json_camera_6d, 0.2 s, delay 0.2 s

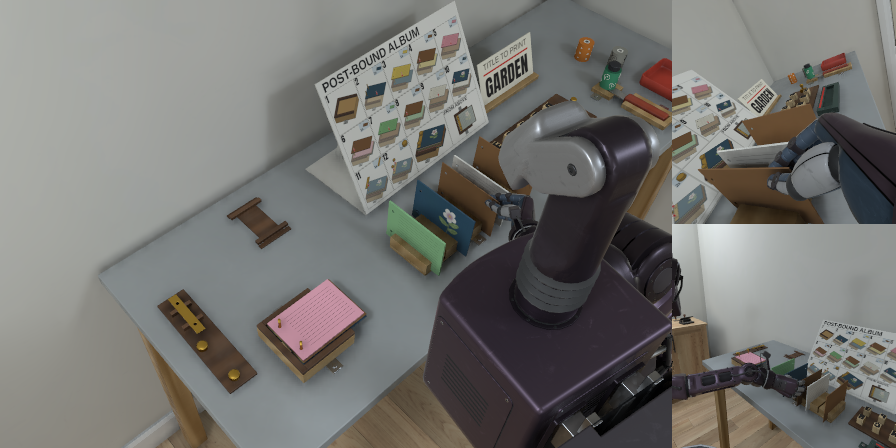R 309 -45 1333, -62 -26 74, 74 -50 45, 0, tips 12 32 105, 18 43 106, 3 45 105, -11 44 103, -23 44 92. Base. Camera 1895, 0 -64 -77
{"arm": {"position": [0.309, -0.045, 1.333], "rotation": [-0.254, -0.829, -0.498, 0.744, -0.496, 0.447], "gripper": 0.000, "thumb": [0.012, 0.032, 0.105], "index": [0.018, 0.043, 0.106], "middle": [0.003, 0.045, 0.105], "ring": [-0.011, 0.044, 0.103], "little": [-0.023, 0.044, 0.092]}, "base": [0.000, 0.000, 0.000]}

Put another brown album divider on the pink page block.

{"arm": {"position": [0.309, -0.049, 1.328], "rotation": [-0.253, -0.830, -0.498, 0.744, -0.496, 0.448], "gripper": 0.000, "thumb": [0.016, 0.063, 0.088], "index": [0.016, 0.027, 0.097], "middle": [0.004, 0.039, 0.101], "ring": [-0.010, 0.039, 0.100], "little": [-0.023, 0.041, 0.092]}, "base": [0.000, 0.000, 0.000]}
